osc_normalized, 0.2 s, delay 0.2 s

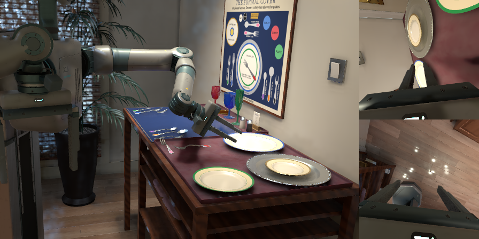R 274 -551 221, 0 0 -100, -77 -64 0, 128. L 712 173 107, 84 24 -49, -47 -13 -87, 28. Base. Camera 625 -1240 532, -9 96 -26, 99 11 4

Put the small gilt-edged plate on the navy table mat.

[0.000, 0.000, 0.000, 0.000, 0.000, 0.000, -1.00, 0.147, -0.183, -0.031, 0.010, -0.012, -0.015, 0.56, 0.000, 0.000, 0.000]
